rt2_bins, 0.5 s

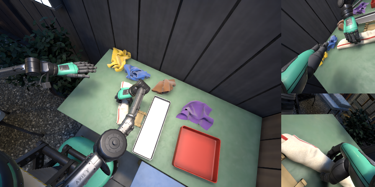R 553 -169 791, 0 0 -100, -37 93 0, 45, tips 15 14 125, 21 72 125, 4 77 126, -13 71 122, -27 72 109. L 515 87 918, 13 -11 -99, -81 56 -17, 30, tips 56 -104 74, 27 -143 97, 4 -154 102, -17 -145 97, -40 -123 85. Base. Camera 308 -365 1560, 41 15 -90, 45 -89 5

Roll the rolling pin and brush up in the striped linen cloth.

0 128 128 128 128 128 128 193 129 138 125 128 122 126 128 124 127 128 126 127 128 126 128 128 128 128 128 128 128 177 128 128 128 128 128 128 128 128 128 128 128 128 128 128 128 128 128 128
